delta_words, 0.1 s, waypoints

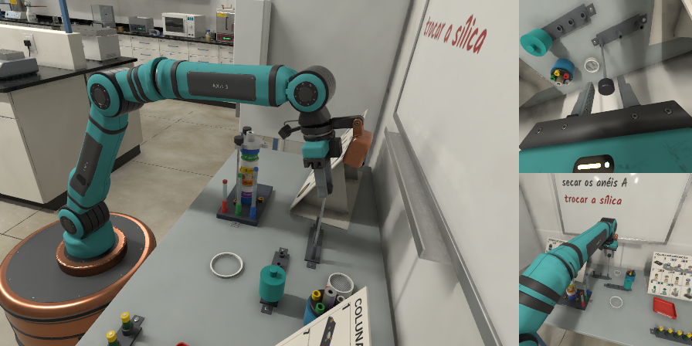R 178 359 601, 27 96 -11, 40 -1 91, 42. Camera 588, 3 49 87, 100 -7 0

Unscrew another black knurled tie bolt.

R left 2 up 33 away 2 tipaway 0
